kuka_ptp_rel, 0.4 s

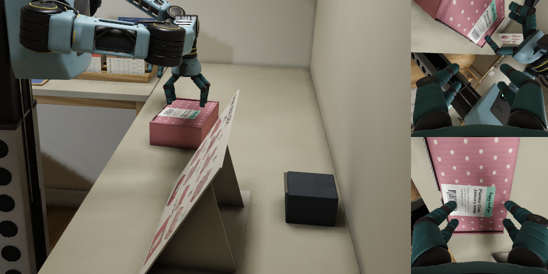R joints 82 0 -92 86 -99 87 -79, 395 96 118, 2 0 -100, 97 -25 2, 80, tips 19 -47 130, 19 50 130, -19 52 129, -19 -48 130. L joints 21 100 -45 119 154 -67 108, 310 238 188, -16 -86 -49, 49 -50 71, 68, tips 19 43 131, 19 -42 131, -19 -43 131, -19 43 131. Torso joints 706. Base. Camera 414 -1473 655, 2 92 -39, 100 -1 3

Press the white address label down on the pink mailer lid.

R: PTP_REL {A1 2.32, A2 11.06, A3 3.15, A4 23.44, A5 3.68, A6 4.01, A7 12.11}
R: GRIP(70.1)
R: SET_thumb({thumb_x 0.0, thumb_y 2.2, thumb_z 0.6})
R: SET_index({index_x 0.0, index_y -7.5, index_z 2.0})
R: SET_middle({middle_x 0.0, middle_y -10.7, middle_z 2.8})
R: SET_ring({ring_x 0.0, ring_y 5.5, ring_z 1.3})
L: PTP_REL {A1 -0.05, A2 -0.21, A3 0.05, A4 -0.24, A5 -0.10, A6 -0.14, A7 0.05}
L: GRIP(68.9)
